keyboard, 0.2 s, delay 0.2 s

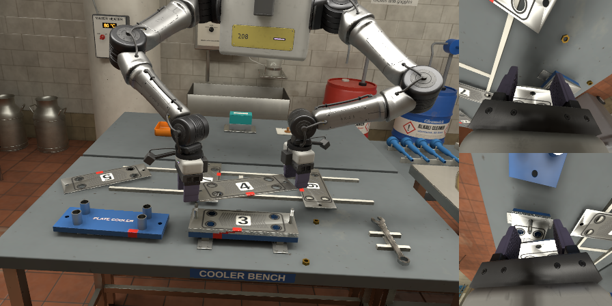R -87 480 858, -2 100 -2, -33 1 94, 59. L 222 483 966, 3 100 2, 33 1 -94, 59. Base. Camera 606, 2 39 92, 100 -5 0

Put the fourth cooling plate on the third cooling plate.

R> a3 r1 s3 e7 x1 L> d2 r1 s39 e6 x1
